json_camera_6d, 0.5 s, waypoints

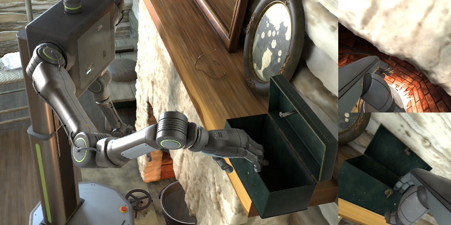R 193 137 1261, 39 68 62, 91 -38 -16, 49, tips 18 22 148, 25 89 149, 5 89 149, -15 90 144, -33 92 130. L -48 219 2467, 55 77 -31, -79 35 -51, 114, tips 18 13 147, 25 -124 148, 5 -124 149, -15 -125 145, -33 -123 122. Camera 2388, 7 -77 -63
{"right": {"position": [0.193, 0.137, 1.261], "rotation": [-0.129, -0.625, 0.770, 0.911, -0.382, -0.158], "gripper": 0.049, "thumb": [0.018, 0.022, 0.148], "index": [0.025, 0.089, 0.149], "middle": [0.005, 0.089, 0.149], "ring": [-0.015, 0.090, 0.144], "little": [-0.033, 0.092, 0.130]}, "left": {"position": [-0.048, 0.219, 2.467], "rotation": [0.284, -0.528, -0.800, -0.785, 0.351, -0.510], "gripper": 0.114, "thumb": [0.018, 0.013, 0.147], "index": [0.025, -0.124, 0.148], "middle": [0.005, -0.124, 0.149], "ring": [-0.015, -0.125, 0.145], "little": [-0.033, -0.123, 0.122]}}

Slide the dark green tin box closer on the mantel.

{"right": {"position": [0.172, 0.140, 1.256], "rotation": [-0.083, -0.631, 0.771, 0.917, -0.351, -0.189], "gripper": 0.049, "thumb": [0.018, 0.022, 0.148], "index": [0.025, 0.089, 0.149], "middle": [0.005, 0.089, 0.149], "ring": [-0.015, 0.088, 0.144], "little": [-0.033, 0.091, 0.130]}, "left": {"position": [-0.048, 0.219, 2.467], "rotation": [0.284, -0.528, -0.800, -0.784, 0.352, -0.511], "gripper": 0.114, "thumb": [0.018, 0.013, 0.147], "index": [0.025, -0.124, 0.148], "middle": [0.005, -0.124, 0.149], "ring": [-0.015, -0.125, 0.145], "little": [-0.033, -0.123, 0.122]}}
